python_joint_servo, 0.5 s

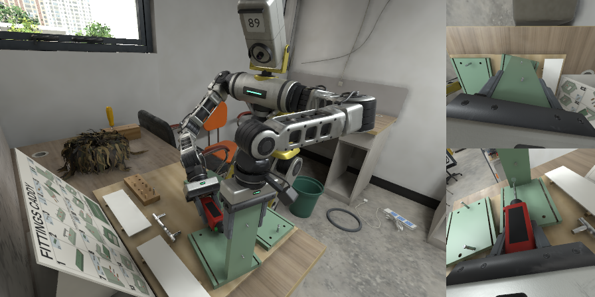R joints 47 5 -64 73 -114 40 -27, 487 172 45, 22 80 -55, 96 -28 -1, 42. L joints 102 44 -107 65 -79 85 -86, 551 334 171, 1 0 -100, 96 -27 1, 70. Torso joints 355. Base. Camera 861 543 533, -66 -61 -43, -70 71 6
right.servo_j([0.814, 0.079, -1.125, 1.269, -1.989, 0.702, -0.476])
right.gripper.move(0.042)
left.servo_j([1.773, 0.765, -1.871, 1.143, -1.374, 1.480, -1.501])
left.gripper.move(0.070)
torso.move(0.355)
base.move(0.000, 0.000, 0.000)

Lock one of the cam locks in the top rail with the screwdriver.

right.servo_j([0.828, 0.038, -1.127, 1.214, -1.982, 0.688, -0.495])
right.gripper.move(0.032)
left.servo_j([1.748, 0.760, -1.881, 1.136, -1.378, 1.462, -1.503])
left.gripper.move(0.060)
